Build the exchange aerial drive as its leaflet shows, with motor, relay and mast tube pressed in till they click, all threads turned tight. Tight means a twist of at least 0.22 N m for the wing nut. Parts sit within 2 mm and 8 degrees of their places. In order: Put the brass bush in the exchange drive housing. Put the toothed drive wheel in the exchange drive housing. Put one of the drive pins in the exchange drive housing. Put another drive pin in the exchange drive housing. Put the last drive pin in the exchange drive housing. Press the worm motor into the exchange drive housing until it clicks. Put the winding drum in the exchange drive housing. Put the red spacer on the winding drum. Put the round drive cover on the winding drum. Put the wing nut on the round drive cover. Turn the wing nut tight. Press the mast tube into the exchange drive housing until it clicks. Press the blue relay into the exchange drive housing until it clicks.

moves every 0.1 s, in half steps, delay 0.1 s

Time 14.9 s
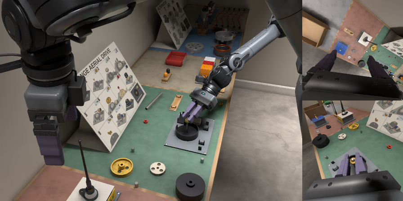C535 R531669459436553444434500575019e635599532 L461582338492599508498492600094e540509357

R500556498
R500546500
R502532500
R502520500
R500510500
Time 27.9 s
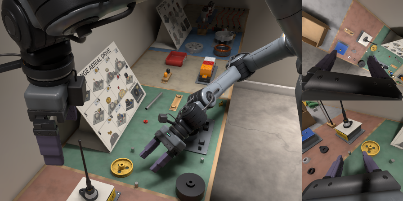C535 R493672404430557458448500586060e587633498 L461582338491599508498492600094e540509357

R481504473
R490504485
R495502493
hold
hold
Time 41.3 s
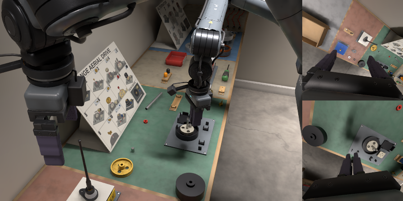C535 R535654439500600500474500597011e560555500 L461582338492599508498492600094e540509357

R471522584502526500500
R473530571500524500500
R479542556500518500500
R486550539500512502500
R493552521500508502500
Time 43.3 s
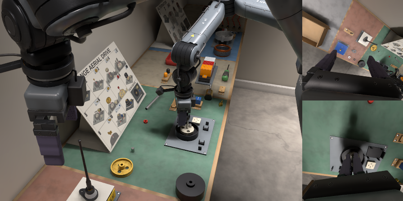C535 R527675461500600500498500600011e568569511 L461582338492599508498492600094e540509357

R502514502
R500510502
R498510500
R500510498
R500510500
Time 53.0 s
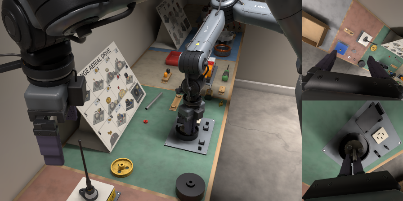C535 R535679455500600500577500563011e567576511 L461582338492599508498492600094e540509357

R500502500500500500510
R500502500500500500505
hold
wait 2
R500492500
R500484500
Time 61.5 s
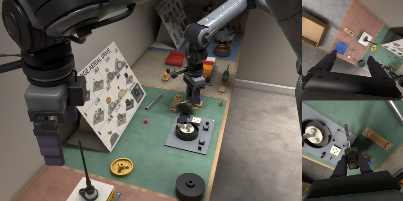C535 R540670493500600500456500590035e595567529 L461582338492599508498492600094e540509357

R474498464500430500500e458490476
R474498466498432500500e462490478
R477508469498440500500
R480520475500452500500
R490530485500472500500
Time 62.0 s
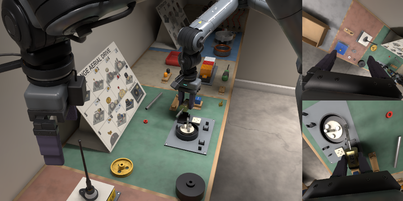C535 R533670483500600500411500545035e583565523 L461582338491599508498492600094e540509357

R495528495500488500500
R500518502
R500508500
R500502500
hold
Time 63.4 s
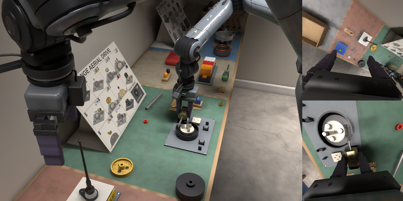C535 R531678481500600500405500532035e579568521 L461582338492599508498492600094e540509357

R500514500e503520504
R502516500e503518504
R500516500
R500516502
R500516500
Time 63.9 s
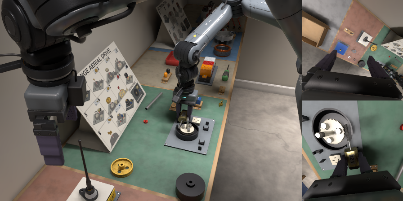C535 R532683481500600500405500532035e579573521 L461582338492599508498492600094e540509357

R500520498
R502526498
R502530498
R502530498
hold
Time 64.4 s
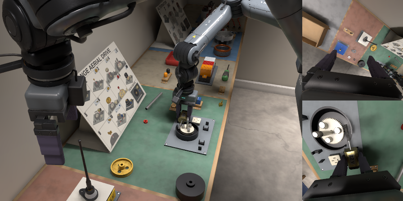C535 R532683481501600500405501532035e579573521 L461582338491599508498492600094e540509357

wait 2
R500512498
R500496498
R500494498
R500492498
hold
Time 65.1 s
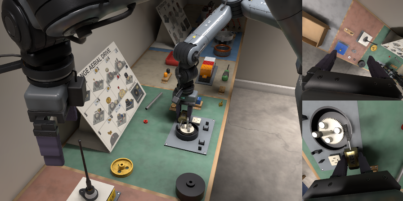C535 R532683481501600500405501532035e579574521 L461582338492599508498492600094e540509357

hold
hold
R500494498500500502510
R500494498500500502509
hold
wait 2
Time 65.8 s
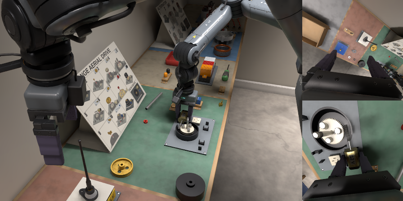C535 R532683481500600500405500532045e579573521 L461582338491599508498492600094e540509357

hold
hold
hold
R500484498
R497468494498502500500
R482454478490510504500
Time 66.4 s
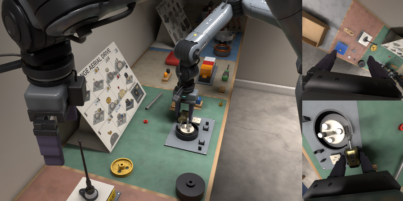C535 R531680481500600500405500533044e580572521 L461582338492599508498492600094e540509357

R467448459485518506500
R451466437477526510500
R439490421472532515500
R434502415470534517500
R432502416471536521500e489534494
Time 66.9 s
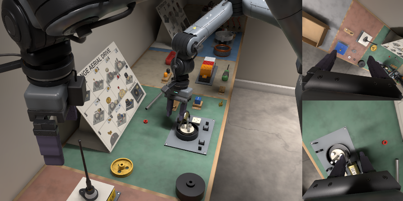C535 R519672465488598482415500553044e580572521 L461582338492599508498492600094e540509357

R430502416471536523500e489534492
R430500416472536525500
R428498418474536526500
R429500420478536528500
R429500422481536531500
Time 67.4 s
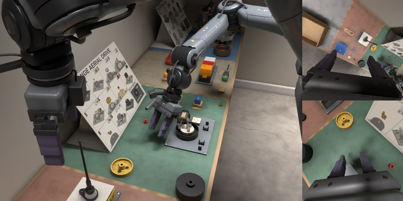C535 R500672442459585467438500579044e576583518 L461582338492599508498492600094e540510357

R429498422481536533500
R431498426483536533500
R434498429487536530500e463552443
R444498440490530528500
R454500451494524525500
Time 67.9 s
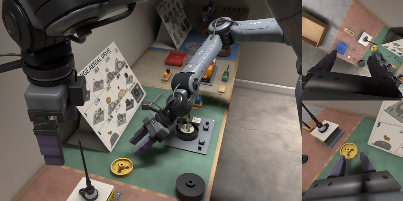C535 R481671422427564475468500595044e567598506 L461582338491599508498492600094e540510357

R468502467497518517500
R480500479498512511500
R488498490499506508500
R495500495
R498502498500502502500
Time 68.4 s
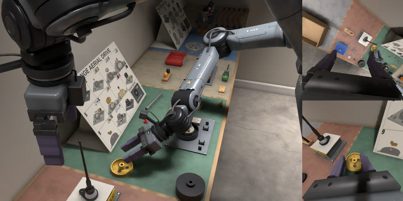C535 R474671415417553483479500598044e561605496 L461582338492599508498492600094e540509357

hold
hold
hold
R494510499500500500490
R486522498
R481534497
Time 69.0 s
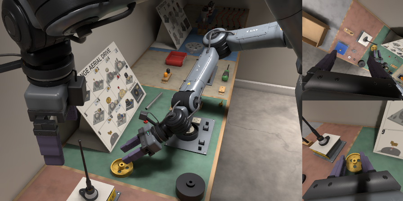C535 R473672415417553483480500598044e561605495 L461582338492599508498492600094e540509357

R481542497
R489534498
R498524498
hold
hold
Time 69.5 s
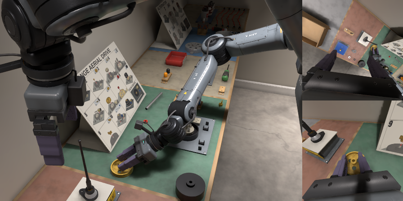C535 R470681414417553483480500598034e560609490 L461582338492599508498492600094e540509357

hold
hold
R500500502500500500478
hold
hold
hold
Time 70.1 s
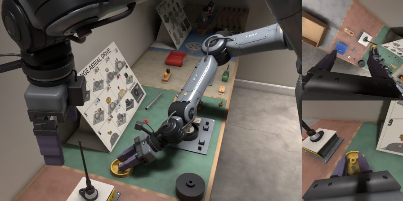C535 R470681414417553483480500598033e560609490 L461582338492599508498492600094e540509357

hold
hold
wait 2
R500484500
R507464505500498500500
R528452522500490500500
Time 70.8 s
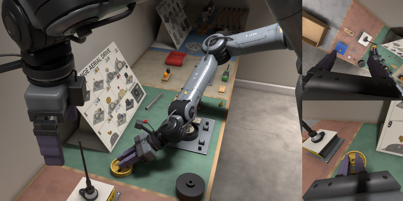C535 R470678414417553483480500598018e560609491 L461582338492599508498492600094e540509357

R551452539500482500500
R569460552500478500500
R580468556500474500500
R584474559500472500500
R582476560498472500500
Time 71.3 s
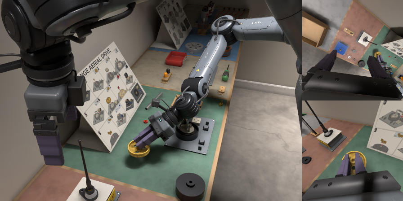C535 R487667426421553468462499592018e571598510 L461582338492599508498492600094e540509357

R584476559498472500500
R584474559500472500500e593454562
R585474561500472498500
R583474562500474498500
R585476561500474500500
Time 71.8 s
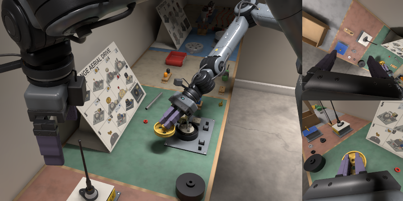C535 R510660443433553449440500580018e596586529 L461582338492599508498492600094e540509357

R584476557500472500500
R575480553500474500500e606486516
R562486545500480500500
R541502530500486500500
R521514515
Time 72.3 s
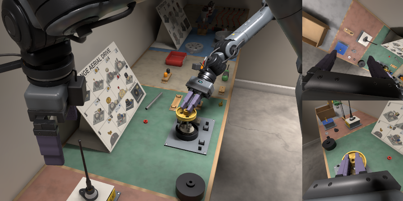C535 R530655457445553436424499565018e625581535 L461582338492599508498492600094e540509357

R507516505500498498500
R502510502
hold
hold
R498500500
hold
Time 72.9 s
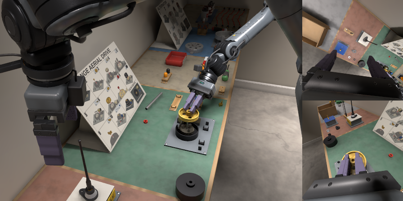C535 R532657458446553435423500563018e627581535 L461582338492599508498492600094e540509357

hold
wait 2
R500506500
R500512500
R500512500
R498512500
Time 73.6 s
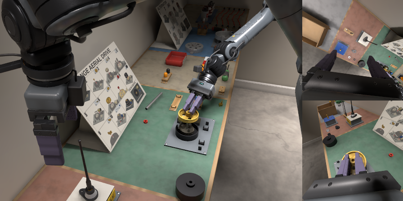C535 R532659459446553435423500563018e626581535 L461582338492599508498492600094e540509357

R498516500
R500520500
R500532500
R500542500
R500536500
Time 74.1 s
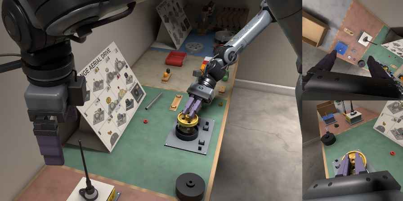C535 R532664459446553434423500563018e623583535 L461582338492599508498492600094e540509357

R500524500
R500518500
R500516500
R500516500
R500514500
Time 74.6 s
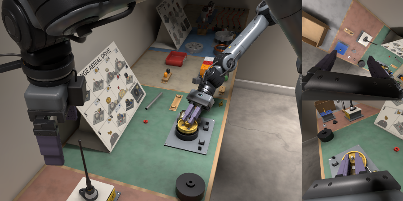C535 R532671459446553435423500563018e620586535 L461582338492599508498492600094e540509357

R500508500e502508500
hold
hold
hold
R500504500500500500510
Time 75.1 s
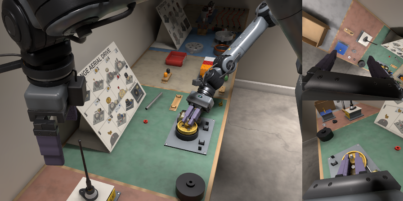C535 R532673459446553434423500563018e620588534 L461582338492599508498492600094e540509357

R500504500500500500505
hold
hold
hold
hold
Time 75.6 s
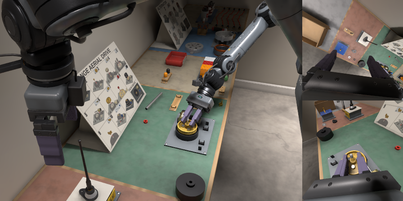C535 R532674459446553434423500563024e620588534 L461582338492599508498492600094e540509357

hold
hold
R500494500
R500486500
R500482500
R500484500
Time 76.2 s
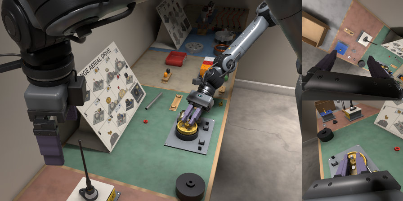C535 R532671459446553434423500563023e621587534 L461582338492599508498492600094e540509357

R500490500
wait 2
R500500500
hold
R500492500500500500511
R500476500
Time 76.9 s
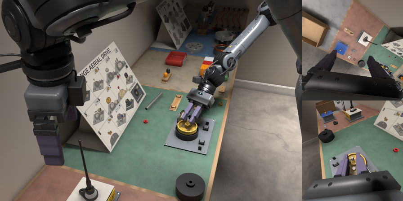C535 R532670459446553434423500563023e622586535 L461582338492599508498492600094e540509357

R498452502
R494428503500502500500
R476440512500512500500
R440484532500528500500
R418522543500540500500
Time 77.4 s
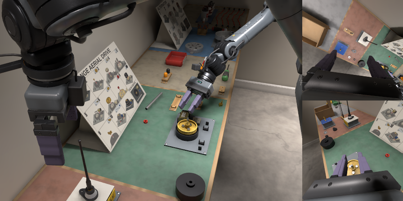C535 R528656461442553438427500569034e627582535 L461582338492599508498492600094e540509357

R410540547500544500500
R412548546500544500500e436522492
R414550548500544500500
R420546545500542500500
R433542539500536500500
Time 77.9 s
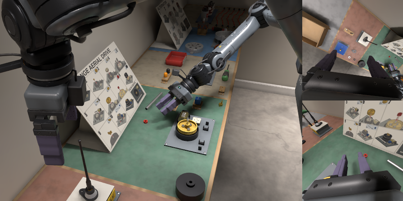C535 R503668474422553466460501592034e612588533 L461582338491599508498492600094e540509357

R450532530502528502500
R467522521502520502500
R480514513500512500500
R491508506500506500500
R496502503
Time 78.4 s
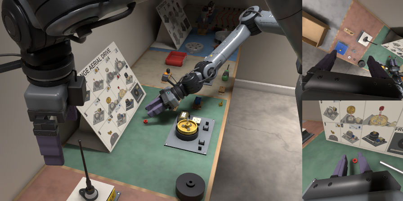C535 R493674480417553482479500598034e603595530 L461582338492599508498492600094e540509357

R498500500
hold
R500500500
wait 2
R494512499
R486524498
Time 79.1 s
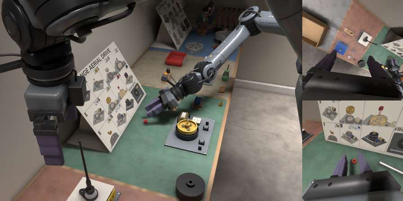C535 R492675480417553483480500598034e602595529 L461582338492599508498492600094e540509357

R483534497
R485540494
R489536498
R496524499e487508492
R500510500
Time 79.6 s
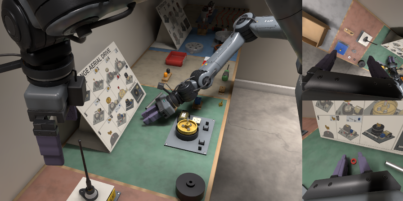C535 R489684480417553483480500598034e597601526 L461582338491599508498492600094e540509357

hold
hold
hold
R500500500500502500477
hold
R500500500
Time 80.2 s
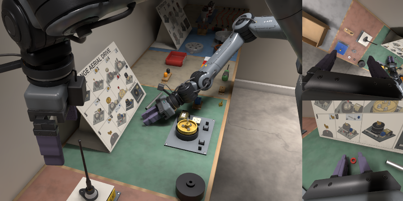C535 R489685480417553483480500598034e596601526 L461582338492599508498492600094e540509357

hold
hold
hold
hold
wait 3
R502484500500498500500
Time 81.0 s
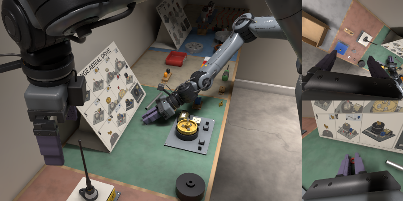C535 R489685480417553483480500598017e596601526 L461582338492599508498492600094e540509357

R509470494500496500500
R532460485500488500500
R558456471500480500500
R575456464500474498500
R581456459500470498500
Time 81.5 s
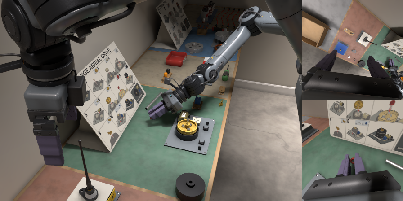C535 R498675475419553474470500595017e603595530 L461582338492599508498492600094e540509357

R583454459500470500500
R584456458500470500500e563466516
R583458459498470500500e558470511
R577458461498472500500e560472509
R568466467500476500500
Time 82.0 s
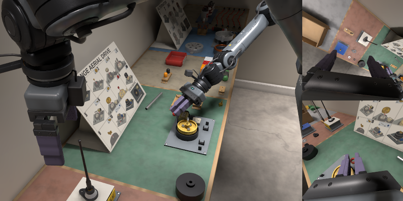C535 R521663464429553453445500583017e620587535 L461582338492599508498492600094e540509357

R554478473500480500500
R536496482500486500500
R517510491
R504512497
R500508500
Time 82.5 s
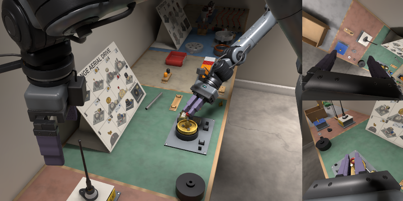C535 R532660459436553445435499576017e629584535 L461582338492599508498492600094e540509357

hold
hold
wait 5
R500506500
R500512500
R500514500
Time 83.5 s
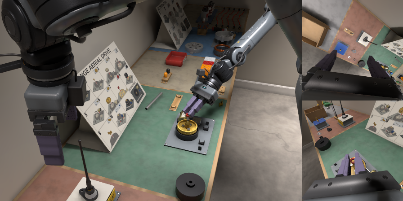C535 R531661459436553445435499576017e629584535 L461582338492599508498492600094e540509357

R500512500
R500514500
R500518500
R500524500
R500530500
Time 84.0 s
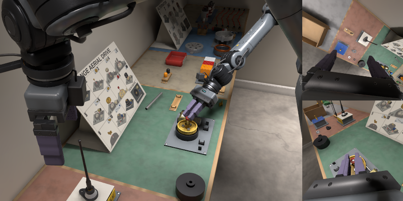C535 R531666459436553445435499576017e627586535 L461582338492599508498492600094e540509357

R500528500
R500516500
R500508500
hold
R500502500500500498500
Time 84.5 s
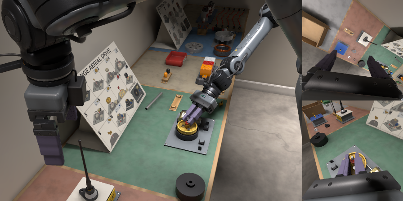C535 R531671459436553445435499576017e624588534 L461582338492599508498492600094e540509357

hold
hold
R500502500500500500527
hold
hold
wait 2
